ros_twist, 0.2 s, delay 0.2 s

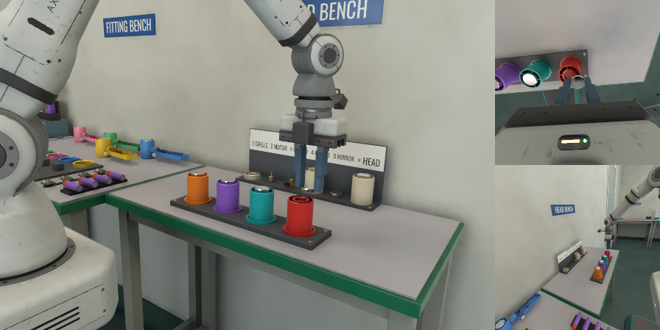R 476 -244 114, -1 0 -100, 0 -100 0, 28. Camera -137 -569 315, 77 59 -24, 61 -79 2

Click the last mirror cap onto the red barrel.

twist: {linear: {x: 0.003, y: 0.004, z: -0.011}, angular: {x: 0.00, y: 0.00, z: 0.00}}
gripper: {position: 0.000}
